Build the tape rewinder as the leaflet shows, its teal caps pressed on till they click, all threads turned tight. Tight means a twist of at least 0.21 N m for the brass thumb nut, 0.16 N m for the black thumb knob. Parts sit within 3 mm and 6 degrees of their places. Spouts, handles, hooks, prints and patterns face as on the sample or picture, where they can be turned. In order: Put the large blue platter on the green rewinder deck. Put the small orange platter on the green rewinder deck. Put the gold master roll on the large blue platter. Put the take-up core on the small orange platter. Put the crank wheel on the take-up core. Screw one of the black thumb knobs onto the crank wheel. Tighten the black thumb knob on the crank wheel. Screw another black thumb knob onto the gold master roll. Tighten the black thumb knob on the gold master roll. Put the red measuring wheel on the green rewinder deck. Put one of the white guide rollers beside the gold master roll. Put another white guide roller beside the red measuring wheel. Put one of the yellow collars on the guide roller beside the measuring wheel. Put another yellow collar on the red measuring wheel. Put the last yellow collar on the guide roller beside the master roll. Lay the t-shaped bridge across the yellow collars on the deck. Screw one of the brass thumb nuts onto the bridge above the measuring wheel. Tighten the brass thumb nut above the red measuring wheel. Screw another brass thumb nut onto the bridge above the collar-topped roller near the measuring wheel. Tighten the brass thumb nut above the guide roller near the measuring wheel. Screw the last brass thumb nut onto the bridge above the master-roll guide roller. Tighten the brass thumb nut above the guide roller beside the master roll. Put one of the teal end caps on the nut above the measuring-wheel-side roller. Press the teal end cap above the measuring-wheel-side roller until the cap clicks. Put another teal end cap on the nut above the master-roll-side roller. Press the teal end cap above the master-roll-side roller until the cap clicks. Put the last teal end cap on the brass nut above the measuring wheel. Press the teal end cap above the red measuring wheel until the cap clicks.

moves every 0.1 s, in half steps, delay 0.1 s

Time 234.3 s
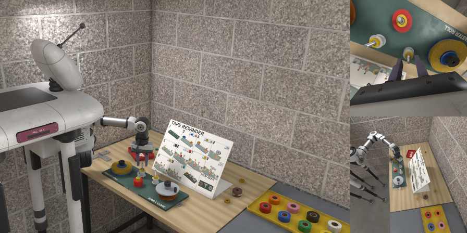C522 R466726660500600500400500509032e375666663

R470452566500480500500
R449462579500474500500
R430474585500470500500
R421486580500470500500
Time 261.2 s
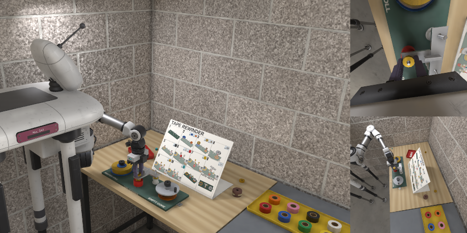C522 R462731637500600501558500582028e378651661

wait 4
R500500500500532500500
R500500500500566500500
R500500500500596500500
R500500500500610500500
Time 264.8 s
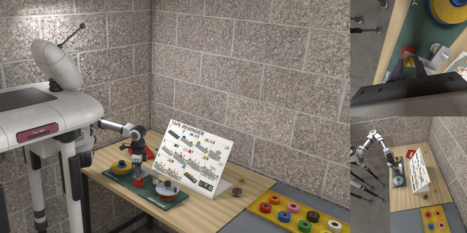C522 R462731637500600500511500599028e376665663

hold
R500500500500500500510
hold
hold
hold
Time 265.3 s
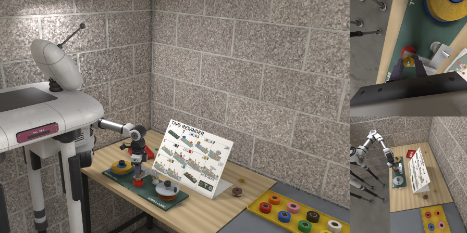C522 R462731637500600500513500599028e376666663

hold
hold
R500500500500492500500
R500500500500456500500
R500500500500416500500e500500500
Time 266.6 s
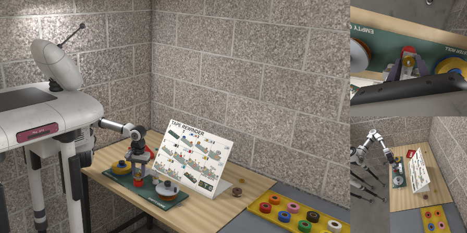C522 R462731637500600500400500507038e376663663

R500500500500378500500
R500500500500380500500
R500500500499380498500
R500500500499380498500e499496498
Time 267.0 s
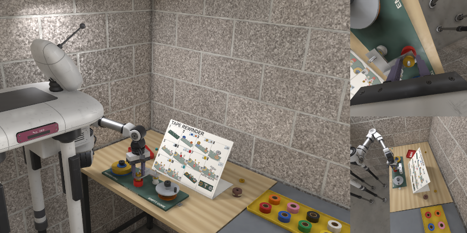C522 R462731637500600500427500431038e377661663

R500500500500378500500
R500500500500380500500
R500500500500380500500
R500500500499380498500e499498498
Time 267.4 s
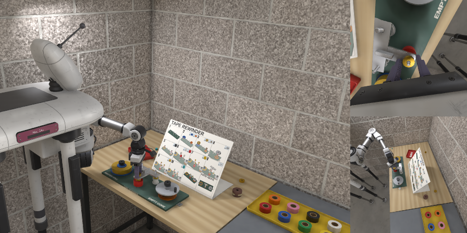C522 R462731637500600500492500400038e377660662

R500500500500378500500
R500500500500378500500
R500500500500380500500
R500500500499380498500
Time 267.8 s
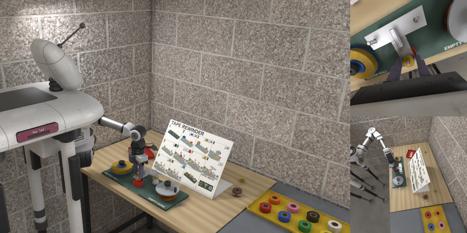C522 R462732637500600500568500427038e377658662

R500500500499380498500
R500500500500378500500
R500500500500380500500e502490499
R500500500500380500500
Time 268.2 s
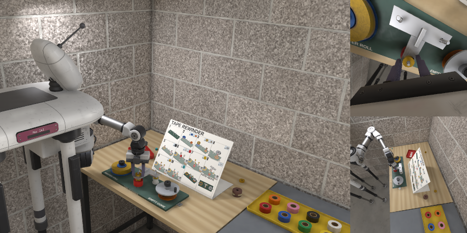C522 R462731637500600500599500512038e378655662

R500500500499384498500
R500500500500396500500
R500500500500432500500
hold
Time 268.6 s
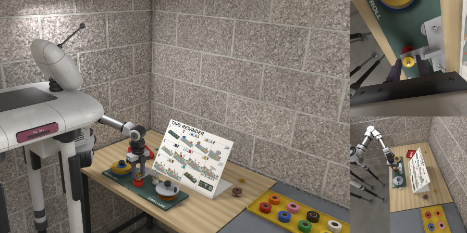C522 R462732637500600500570500572038e378653661

hold
R500500500500500500462
hold
hold
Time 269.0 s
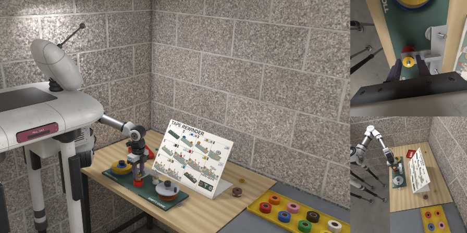C522 R462732637500600500560500580036e378652661

hold
hold
hold
R500500500500508500500
R500500500500544500500
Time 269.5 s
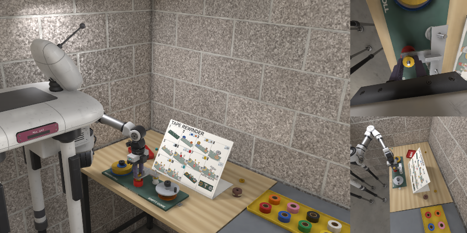C522 R462732637500600500561500579028e378652661

R500500500500586500500
R500500500500612500500e497518503
R500500500500618500500
R500500500500620500500
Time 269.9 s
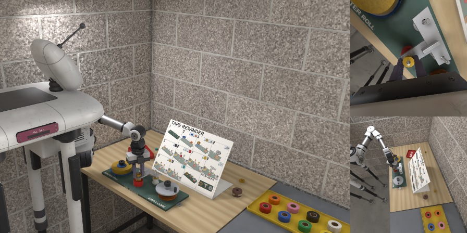C522 R462732637500600500597500523028e377655662

R500500500501620502500
R500500500501622502500
R500500500501622502500
R500500500500622500500e501516502
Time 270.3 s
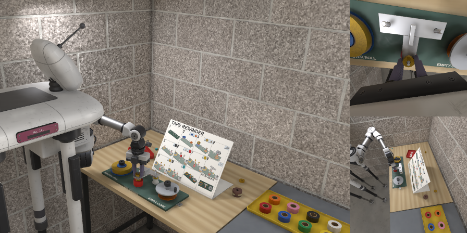C522 R462732637500600500583500444028e377657662

R500500500500620500500
R500500500500620500500
R500500500501620502500
R500500500503622500500
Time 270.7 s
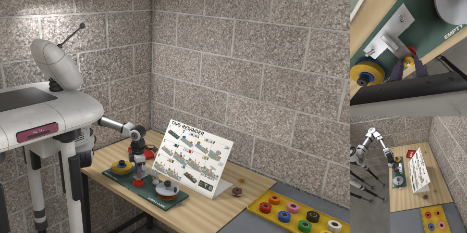C522 R462732637500600500525500403028e377659662

R502500499502622499500
R502500499502622499500e498516501
R502500499500620500500
R500500500500620500500
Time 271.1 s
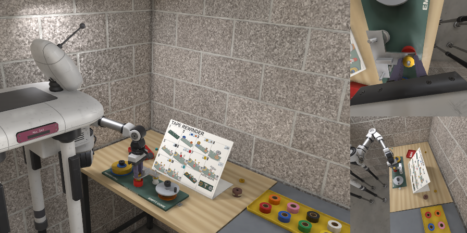C522 R462732637500600500436500423028e377662663

R500500500502620499500
R500500500502622499500
R502500499502622499500
R502500499502622499500
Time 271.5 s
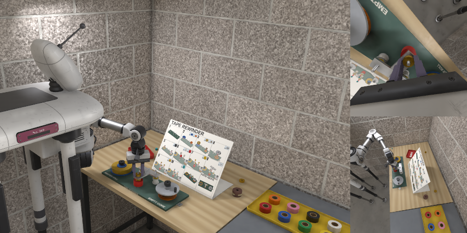C522 R462732637500600500400500495028e377663663

R502500499500620500500
R500500500500620500500e498514501
R500500500500620500500
R500500500500622500500
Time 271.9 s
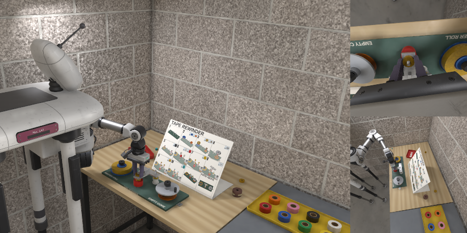C522 R462732637500600500422500563028e377664663

R500500500500620500500
R500500500500616500500
R500500500500604500500
R500500500500568500500
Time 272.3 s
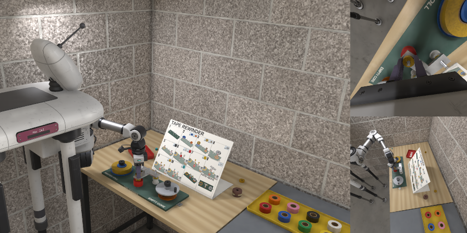C522 R462732637500600500492500600028e376665663

hold
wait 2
R500500500500500500510
hold
hold
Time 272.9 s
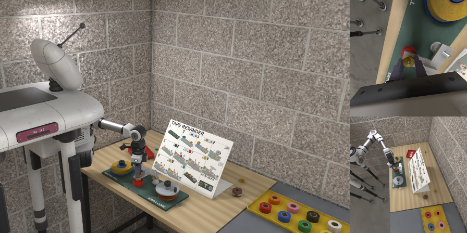C522 R462732637500600500512500599028e377666663

hold
hold
hold
R500500500500476500500
R500500500500434500500
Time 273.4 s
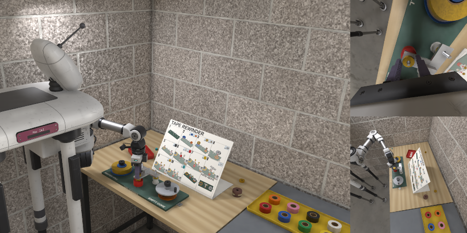C522 R462732637500600500512500599038e377666663

R500500500500400500500
R500500500500384500500e500500500
R500500500500380500500
R500500500500378500500
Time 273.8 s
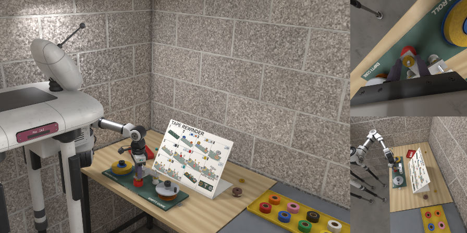C522 R462732637500600500446500584038e377665663

R500500500500380500500
R499500498500380500500
R499500498500380500500
R500500500499378498500e499500498
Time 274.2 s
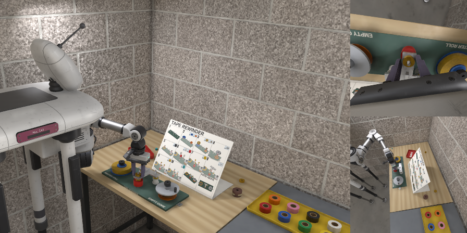C522 R462732637500600500404500528038e377663663

R500500500499378498500
R500500500500380500500
R500500500500380500500
R500500500500380500500
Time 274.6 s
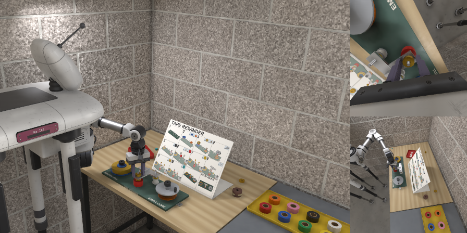C522 R462732637500600500415500447038e377662663

R500500500500378500500
R500500500500378500500
R501500502499380498500e496496498
R500500500499380498500
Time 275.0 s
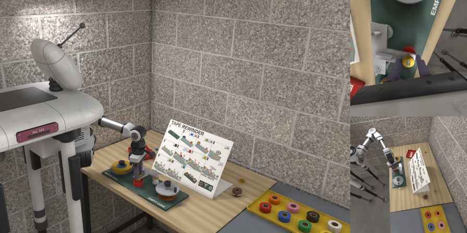C522 R462732637500600500492500400038e377660662

R500498500500380500500
R500498500500380500500
R500500500500380500500e502494499
R500500500500378500500
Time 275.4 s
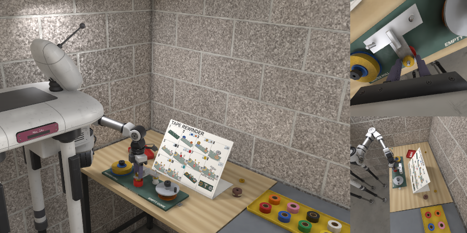C522 R462732637500600500560500420038e377658662

R500500500500378500500
R500500500500380500500
R500500500500380500500
R500500500500380500500e500492500
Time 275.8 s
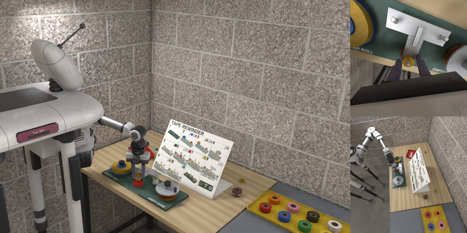C522 R462732637500600500600500491038e377656662

R500500500500382500500
R500500500499386498500
R500500500500412500500
R500500500500454500500
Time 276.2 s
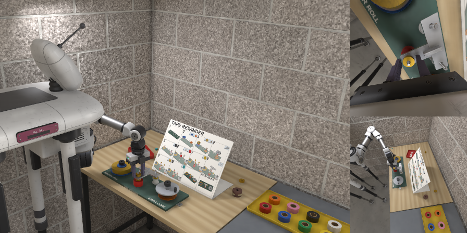C522 R462732637500600500569500572038e378653661

hold
hold
R500500500500500500462
hold
hold
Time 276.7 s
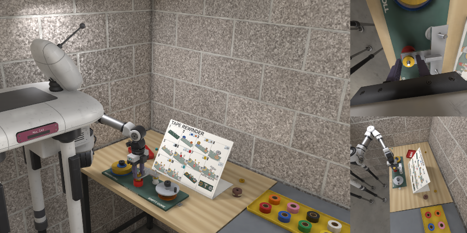C522 R462732637500600500560500580038e378653661

hold
hold
hold
R500500500500524500500
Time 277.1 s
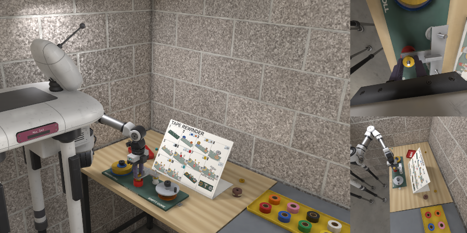C522 R462732637500600500560500580028e378653661

R500500500500566500500
R500500500500602500500
R500500500500616500500
R500500500500620500500e497518503
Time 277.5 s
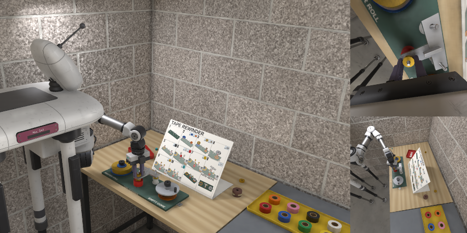C522 R462732637500600500586500552028e378654662

R500500500500620500500
R500500500500622500500
R500500500500622500500
R500500500500620500500
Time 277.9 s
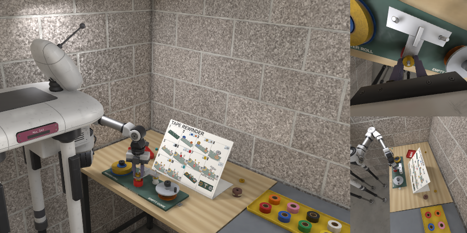C522 R462732637500600500592500462028e377658662

R500500500502620499500
R500500500502620499500
R500500500502622499500e500514500
R500500500501622502500
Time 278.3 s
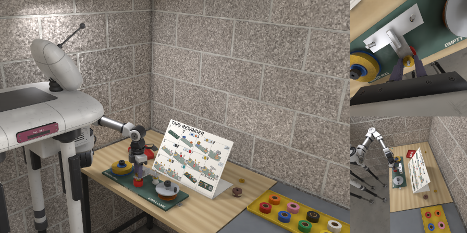C522 R462732637500600500535500406028e377660662

R500500500501622502500
R500500500502620499500
R502500499502620499500
R502500499502620499500
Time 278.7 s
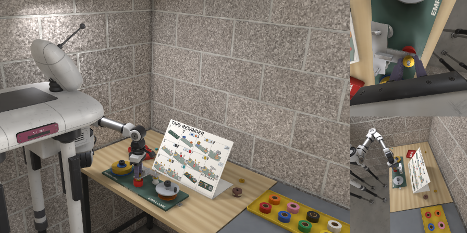C522 R462732637500600500454500411028e376661662

R502500499502622499500
R500500500502622499500
R500500500502622499500e500512500
R500500500502620499500
